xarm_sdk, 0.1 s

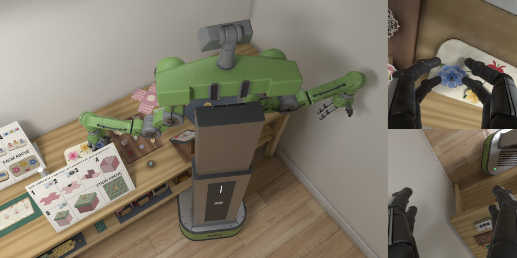R 78 -608 253, 0 -1 -100, 0 100 -1, 126, tips 18 -74 147, 18 74 147, -18 74 147, -18 -74 147. L 151 612 44, 0 0 -100, -68 73 0, 37, tips 18 27 146, 18 -27 146, -18 -27 146, -18 26 147. Base. Camera -792 218 1602, 54 -7 -84, -12 -99 0
right.set_servo_cartesian([78.4, -608.3, 253.2, -179.7, 0.1, -180.0])
right.set_gripper_position(850)
right.move_thumb(18.4, -73.8, 146.7)
right.move_index(18.4, 73.7, 146.7)
right.move_middle(-18.4, 73.7, 146.7)
right.move_ring(-18.4, -73.7, 146.7)
left.set_servo_cartesian([151.0, 611.8, 44.1, -180.0, 0.2, -136.9])
left.set_gripper_position(250)
left.move_thumb(18.5, 26.6, 146.4)
left.move_index(18.4, -26.5, 146.4)
left.move_middle(-18.4, -27.0, 146.2)
left.move_ring(-18.4, 26.0, 146.5)
base.move(0.0, 0.0, 0.0)

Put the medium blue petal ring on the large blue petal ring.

right.set_servo_cartesian([78.5, -608.3, 253.2, -179.8, 0.1, -180.0])
right.move_middle(-18.4, 73.6, 146.7)
left.set_servo_cartesian([151.0, 611.9, 44.2, -180.0, 0.2, -136.9])
left.set_gripper_position(234)
left.move_thumb(18.5, 25.7, 146.4)
left.move_index(18.4, -25.5, 146.4)
left.move_middle(-18.4, -26.5, 146.3)
left.move_ring(-18.4, 25.4, 146.6)
base.move(-0.2, 0.0, 0.0)
